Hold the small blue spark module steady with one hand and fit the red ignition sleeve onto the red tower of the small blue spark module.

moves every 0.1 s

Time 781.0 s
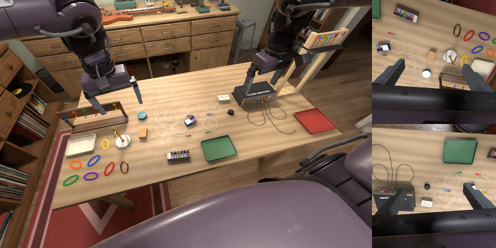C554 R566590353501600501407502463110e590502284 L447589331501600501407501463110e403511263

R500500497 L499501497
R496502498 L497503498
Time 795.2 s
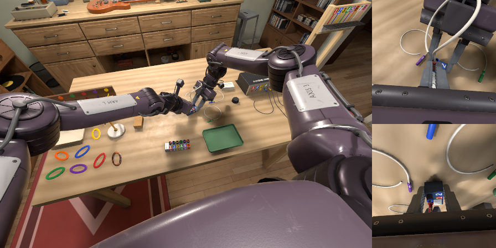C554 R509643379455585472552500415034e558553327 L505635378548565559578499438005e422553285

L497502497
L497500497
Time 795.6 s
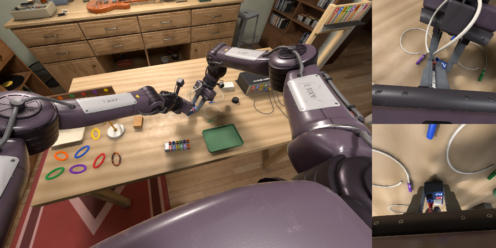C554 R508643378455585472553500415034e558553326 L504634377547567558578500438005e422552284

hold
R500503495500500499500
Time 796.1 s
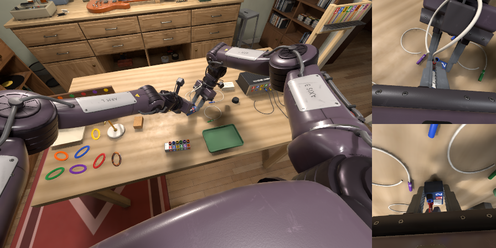C554 R508643378454584472553501415034e559553326 L504634377546567558578500438005e422552284

R501503495500500499521 L499501498501500500516
L498502497
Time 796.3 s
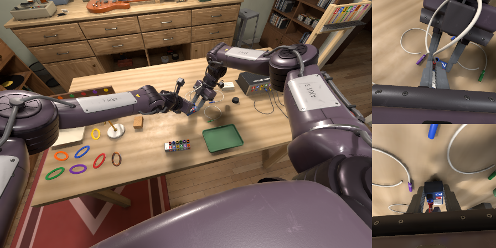C554 R509643378455585472553501415034e559553326 L504634377546567558578500438005e422552284

hold
L497501497500500500500
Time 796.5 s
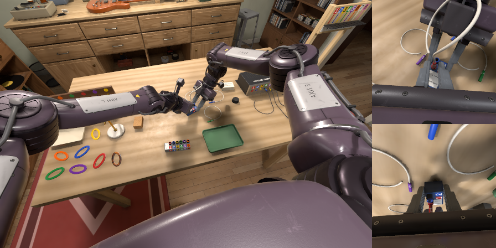C554 R509643378455585472553500415041e559553326 L504634377546567558578500438021e422552284

hold
hold
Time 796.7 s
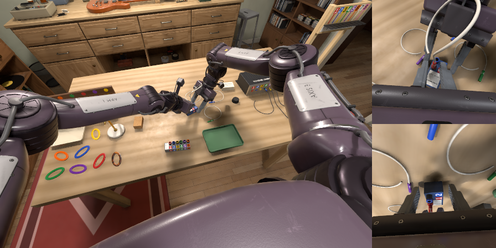C554 R509643378455585472553500415055e559553326 L504634377546567558578500438021e422552284

R499500495
R500497496 L497500496
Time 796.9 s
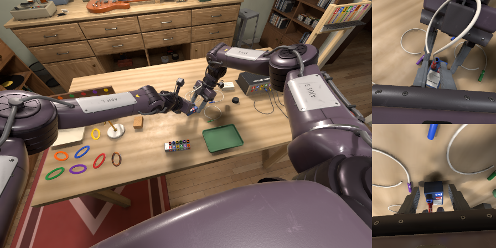C554 R509643378455585472553500415055e559553326 L504634377546567558578500438021e422552284

R502494497 L495496494
R505488498 L492489491
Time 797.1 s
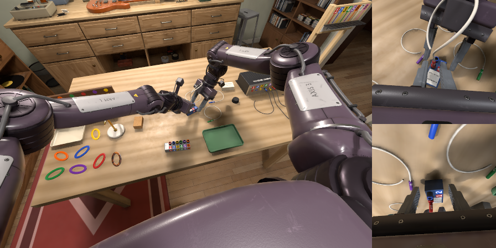C554 R510641378455585472553500415055e559552326 L503632376546567558578500438021e420551284

R508481499 L489484487
R509473500 L487478484
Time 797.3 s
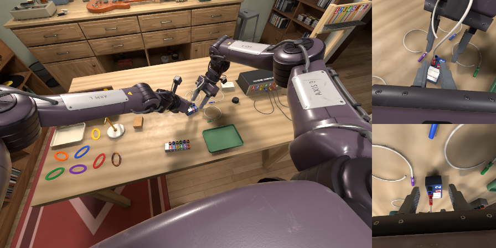C554 R512635380455585472553501415055e559550326 L501628373546567558578500438021e417548282

R510469501 L485474482
R511469501499501500500 L485472483
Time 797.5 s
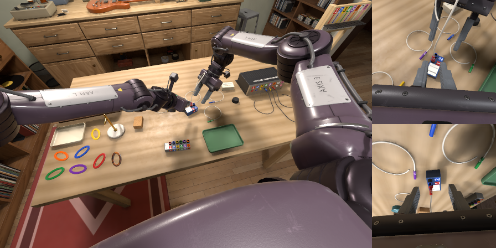C554 R514628381455585472553501415055e560546326 L498622370546567559579500438021e412543280

R509472501 L487475485
R507479499 L490482488
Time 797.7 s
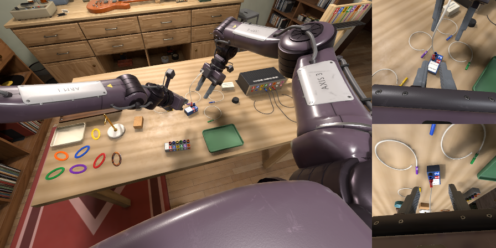C554 R517622383455585472553500415055e559542326 L496616367546567559578500438021e408539278

R504487497 L493489492
R501496495 L496495495
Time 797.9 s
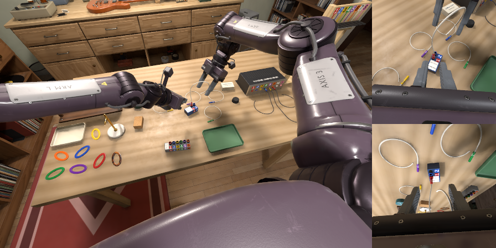C554 R518619384455585472553500415055e558540326 L495614366546567558579500438021e406537277

R499501493
hold
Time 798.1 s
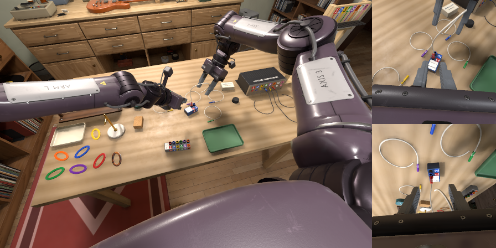C554 R518619384455585472553500415055e557540325 L495614366546567558578500438021e405537276

L498501499
hold
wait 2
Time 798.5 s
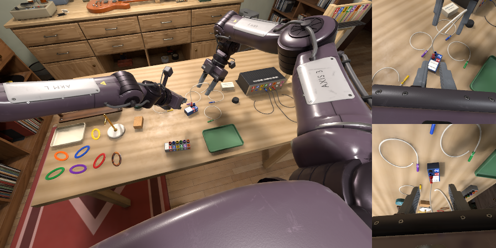C554 R518619384455585472553500415055e557540325 L495614366546567558578500438021e405537276

R498504492
hold
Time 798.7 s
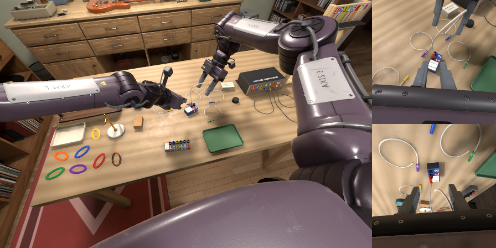C554 R518619383455585472553500415055e558540325 L495614366546567558578500438021e405537276

hold
hold
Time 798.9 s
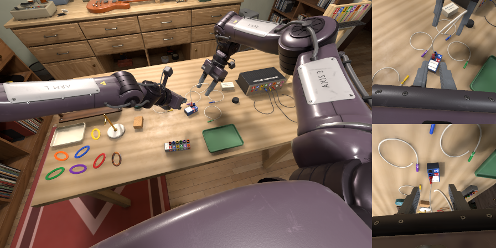C554 R518619383455585472553500415055e558540325 L495614366546567558578500438021e405537276

R503499494500500498500
R509496495501500496500
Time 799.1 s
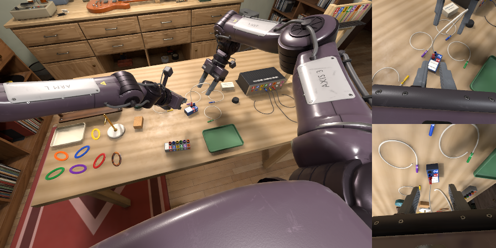C554 R519618384457586472553499415055e557539325 L495614366546567558578500438021e405537276

R516491496502500494500
R523488496503500492500
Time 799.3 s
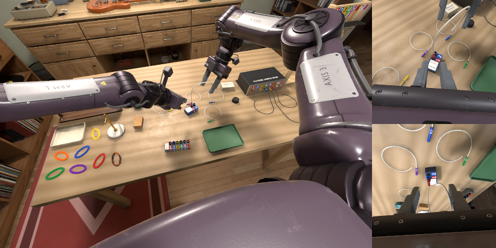C554 R524615384461588474553498415055e558537325 L495614366546567558578500438021e405537276

R525485497504501491500e501485496
R524486497503501491500e499485496
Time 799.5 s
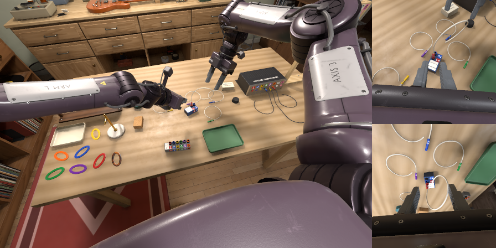C554 R529612385467592477553498415055e559532323 L495614366546567558578500438021e405537276

R519490496502500493500e494493499
R511494496501500496500e492503503
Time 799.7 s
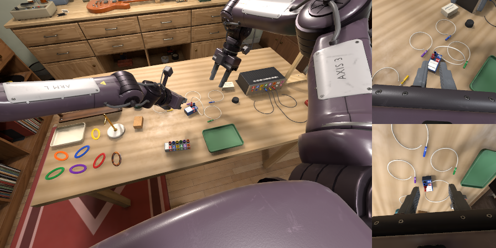C554 R533609386471593478553497415055e559528322 L495614366546567558578500438021e405537277

R504499495
hold
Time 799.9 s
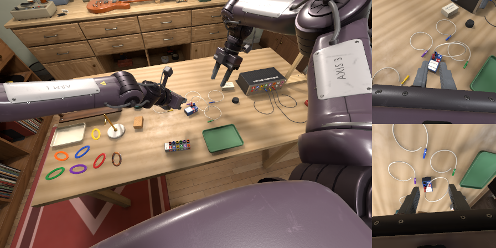C554 R534608386472594479553496415055e559527322 L495614366546567558578500438021e405537276

hold
hold
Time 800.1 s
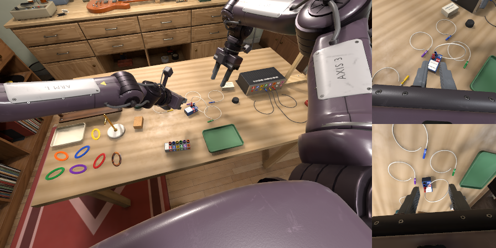C554 R534608386472594479553496415055e559528322 L495614366546567558578500438021e405537276

hold
R499503494
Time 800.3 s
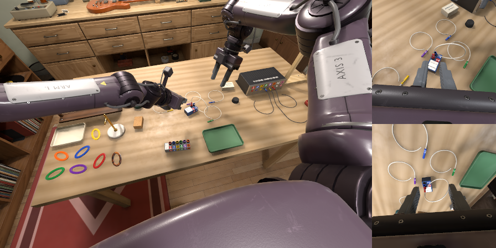C554 R534608386472594479553496415055e559528322 L495614366546567558578500438021e405537276

hold
hold
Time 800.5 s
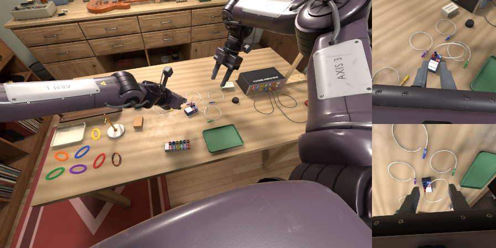C554 R534609386472594478553496415055e559528322 L495614366546567558578500438021e405537276

hold
hold
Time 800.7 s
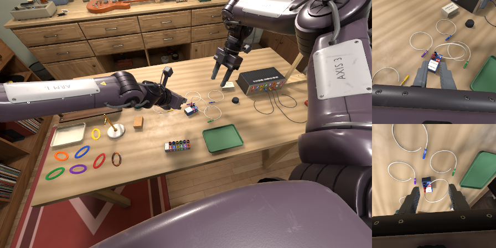C554 R534609386472594478553496415055e559528322 L495614366546567558578500438021e405537276

hold
hold
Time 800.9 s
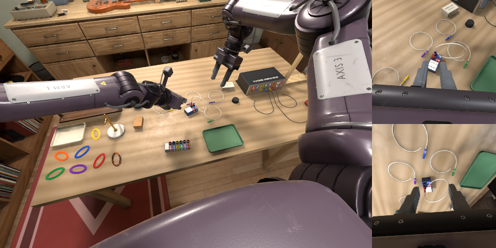C554 R534609386472594478553496415055e559528322 L495614366546567558578500438021e405537276

hold
hold
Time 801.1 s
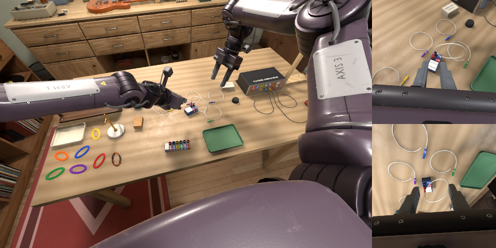C554 R534609386472594478553496415055e559528322 L495614366546567558578500438021e405537276

hold
hold
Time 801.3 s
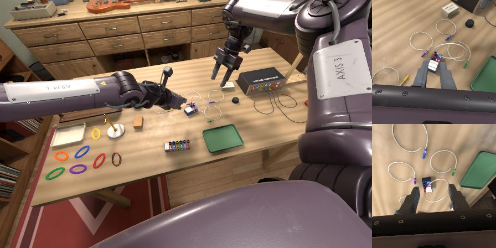C554 R534609386472594478553496415055e559528322 L495614366546567558578500438021e405537276

done
